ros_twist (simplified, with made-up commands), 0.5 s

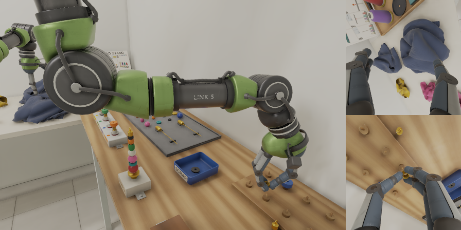R 311 -594 60, -2 9 -100, -30 95 9, 0, tips 0 -8 145, 12 11 147, -12 7 145. L 520 466 149, 49 27 -83, -80 -25 -55, 126, tips 0 75 145, 12 -74 147, -12 -74 147. Base. Camera -157 -542 419, 84 37 -40, 41 -91 1

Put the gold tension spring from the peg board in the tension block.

right_twist: {linear: {x: 0.044, y: 0.194, z: 0.031}, angular: {x: -0.01, y: 0.00, z: 0.23}}
right_gripper: {position: 0.000}
right_thumb: {thumb_x: 0.000, thumb_y: 0.000, thumb_z: 0.000}
right_index: {index_x: 0.000, index_y: 0.000, index_z: 0.000}
right_middle: {middle_x: 0.000, middle_y: 0.000, middle_z: 0.000}
left_twist: {linear: {x: 0.000, y: 0.000, z: 0.000}, angular: {x: 0.00, y: 0.00, z: 0.00}}
left_gripper: {position: 0.126}
left_thumb: {thumb_x: 0.000, thumb_y: 0.000, thumb_z: 0.000}
left_index: {index_x: 0.000, index_y: 0.000, index_z: 0.000}
left_middle: {middle_x: 0.000, middle_y: 0.000, middle_z: 0.000}
cmd_vel: {linear: {x: 0.000, y: 0.000}, angular: {z: 0.000}}
